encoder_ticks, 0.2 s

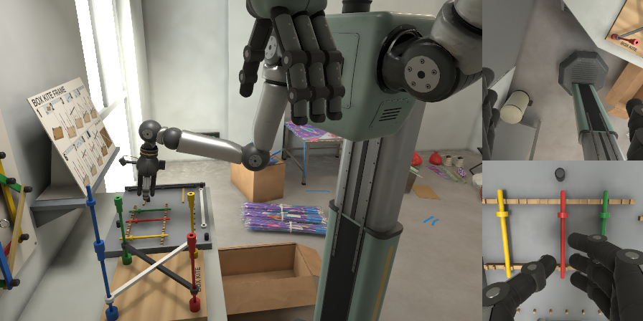R joints 9 1 32 100 -4 -99 77, 487 -449 134, 16 -3 -99, -25 -97 -1, 12, tips 0 -15 145, 23 14 147, 0 14 147, -23 14 147. L joints 163 35 -138 112 -76 51 -122, 441 259 603, 0 0 -100, 0 -100 0, 126, tips 0 76 145, 23 -74 147, 0 -74 147, -23 -74 147. Torso joints 912. Base. Camera 658 570 670, -44 -81 -38, -88 47 2
2145,2058,2410,3181,2005,927,2919,12,0,-15,145,23,14,147,0,14,147,-23,14,147,3903,2447,476,3322,1186,2632,660,126,0,76,145,23,-74,147,0,-74,147,-23,-74,147,912,0,0,2048

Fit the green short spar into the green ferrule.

2167,2107,2431,3060,2014,943,2914,12,0,-15,144,23,14,147,0,14,147,-23,14,147,3903,2447,476,3321,1186,2633,660,126,0,76,145,23,-74,147,0,-74,147,-23,-74,147,912,0,0,2048
